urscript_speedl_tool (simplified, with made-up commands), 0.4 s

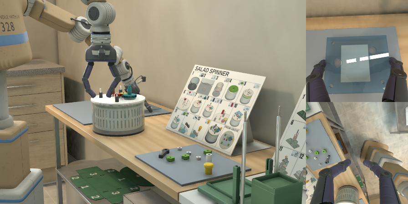R -159 248 1323, -3 100 0, -99 -3 -11, 30, tips 0 -23 146, 0 23 147. L -56 482 2158, 41 88 23, 49 0 -87, 126, tips 0 84 140, 0 -83 141. Base. Camera 500, 0 21 98, 100 1 0

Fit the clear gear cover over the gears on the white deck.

right: speedl(in_tool([0.000, -0.001, 0.000, 0.00, 0.00, 0.00]), a=5)
right: rq_move(195)
right: set_thumb([0.000, 0.000, 0.000])
right: set_index([0.000, 0.000, 0.000])
left: speedl(in_tool([0.025, -0.001, -0.049, 0.00, 0.00, 0.00]), a=5)
left: rq_move(0)
left: set_thumb([0.000, -0.013, 0.004])
left: set_index([0.000, 0.018, 0.003])
set_base([0.000, 0.000, 0.000])
